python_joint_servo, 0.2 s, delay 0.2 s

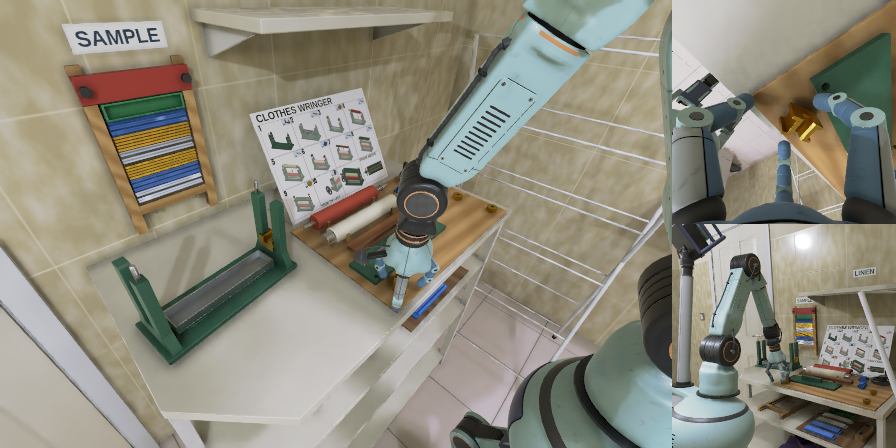R joints -11 13 135 -23 23 93, 327 37 34, 7 -12 -99, 49 -86 13, 75, tips 0 -46 146, 39 23 147, -39 23 146. Torso joints 266. Base. Camera 102 450 524, 57 -56 -60, -68 -73 3
arm.servo_j([-0.198, 0.231, 2.356, -0.410, 0.398, 1.630])
arm.gripper.move(0.075)
arm.move_thumb(0.000, -0.046, 0.146)
arm.move_index(0.039, 0.023, 0.147)
arm.move_middle(-0.039, 0.023, 0.146)
torso.move(0.266)
base.move(0.000, 0.000, 0.000)

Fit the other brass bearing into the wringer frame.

arm.servo_j([-0.198, 0.235, 2.357, -0.415, 0.393, 1.636])
arm.gripper.move(0.072)
arm.move_thumb(0.000, -0.055, 0.146)
arm.move_index(0.032, 0.019, 0.148)
arm.move_middle(-0.033, 0.019, 0.148)
